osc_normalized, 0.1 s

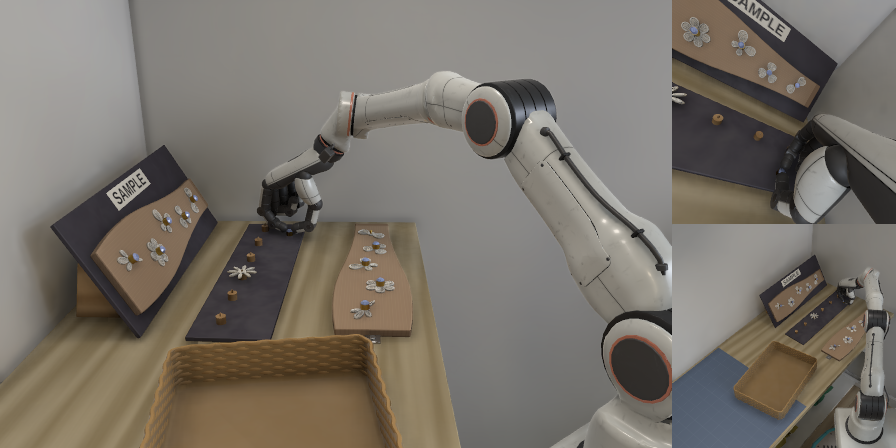R 87 -788 11, 1 -1 -100, 57 -82 2, 0, tips 25 50 155, 27 79 156, 9 62 100, -14 57 89, -30 56 80. Base. Camera 699 259 482, -54 -77 -35, -82 58 -1

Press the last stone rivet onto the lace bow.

[0.000, 0.000, 0.000, 0.000, 0.000, 0.000, 1.00, 0.001, 0.007, -0.003, 0.000, 0.000, 0.000, 0.000, 0.000, -0.006, 0.000, 0.002, -0.007, 0.000, 0.003, -0.010, 0.000, 0.000, 0.000]
